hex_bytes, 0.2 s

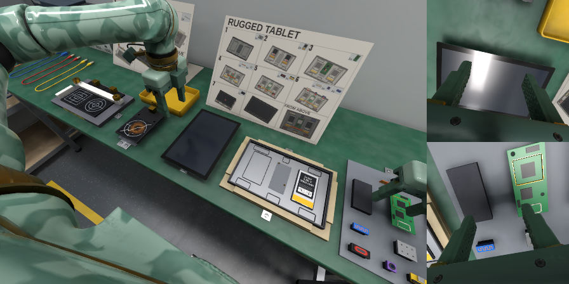R 415 401 127, -1 100 2, 88 1 -48, 59. L -113 330 383, 0 100 0, 48 0 88, 66. Base. Camera 1264, 0 80 60, 100 0 0

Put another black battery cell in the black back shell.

87CAAF7F580080080076C80080080080080080066E800800800
